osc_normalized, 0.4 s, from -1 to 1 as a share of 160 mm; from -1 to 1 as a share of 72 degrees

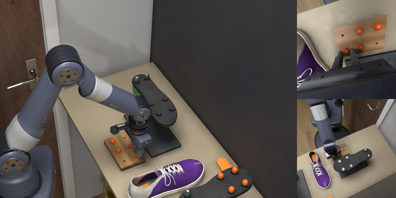R 474 119 47, 0 0 -100, -46 89 0, 25. Camera 377 -1030 1442, 8 71 -70, 100 -7 4

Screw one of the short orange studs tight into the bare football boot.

[0.002, 0.004, -0.070, 0.000, -0.006, 0.000, 1.00]
